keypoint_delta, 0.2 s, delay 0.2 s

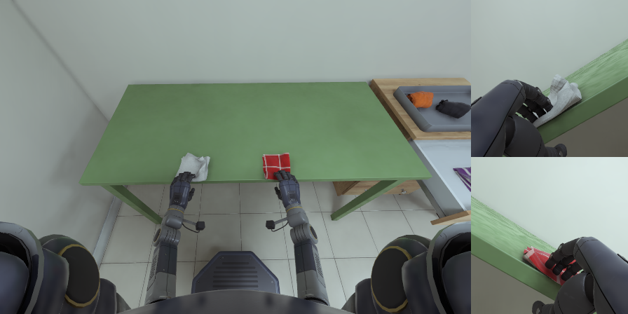R 175 699 341, -14 70 70, -3 -71 70, 48, tips 15 17 124, 21 81 126, 4 80 126, -13 77 122, -27 78 109. L -182 699 335, 12 70 70, 0 71 -70, 45, tips 15 -17 124, 21 -77 125, 4 -78 126, -13 -78 122, -27 -78 109. Base. Head 0 56. Camera 1491, 0 83 56, 100 0 0

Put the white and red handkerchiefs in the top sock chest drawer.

R500497495499497502500504495t500505500i500499500m500499499r500492500l500492500 L500496495501493508501510492t500495500i500506500m500507499r500508500l500508500 B500500500
